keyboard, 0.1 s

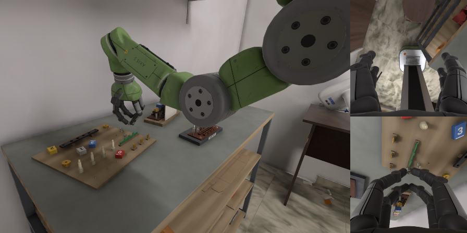R -143 259 611, 3 96 29, -99 -1 14, 6, tips 18 -10 147, 18 12 147, -18 6 146, -18 -6 146. L -254 166 65, 0 100 0, 16 0 99, 126, tips 18 74 147, 18 -74 147, -18 -74 147, -18 74 147. Base. Camera 357, 2 37 93, 100 -6 0

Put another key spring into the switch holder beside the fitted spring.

R> d24 r1 w14 q2 x6
